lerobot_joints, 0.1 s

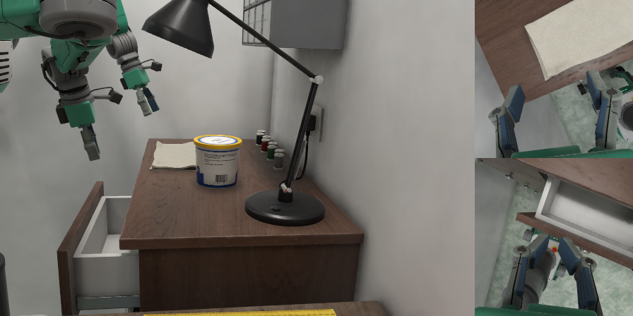R joints 101 23 70 135 70 65 110, 323 -51 928, 19 21 -96, 12 -97 -19, 15. L joints 149 -1 -8 132 -63 15 -135, 450 304 971, 40 -11 -91, -25 -97 0, 80. Torso joints 335. Camera 472 -1050 1186, 18 95 -26, 98 -18 4
{"right_j1.pos": 101.0, "right_j2.pos": 23.3, "right_j3.pos": 70.4, "right_j4.pos": 135.0, "right_j5.pos": 70.3, "right_j6.pos": 65.5, "right_j7.pos": 110.3, "right_grip.pos": 13, "left_j1.pos": 148.7, "left_j2.pos": -0.6, "left_j3.pos": -8.1, "left_j4.pos": 132.3, "left_j5.pos": -63.0, "left_j6.pos": 15.0, "left_j7.pos": -135.3, "left_grip.pos": 69, "t1.pos": 335.1}

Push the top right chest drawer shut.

{"right_j1.pos": 96.2, "right_j2.pos": 19.8, "right_j3.pos": 66.2, "right_j4.pos": 138.7, "right_j5.pos": 61.0, "right_j6.pos": 70.5, "right_j7.pos": 117.5, "right_grip.pos": 0, "left_j1.pos": 148.5, "left_j2.pos": -0.8, "left_j3.pos": -8.2, "left_j4.pos": 132.2, "left_j5.pos": -62.9, "left_j6.pos": 15.2, "left_j7.pos": -135.4, "left_grip.pos": 69, "t1.pos": 335.8}
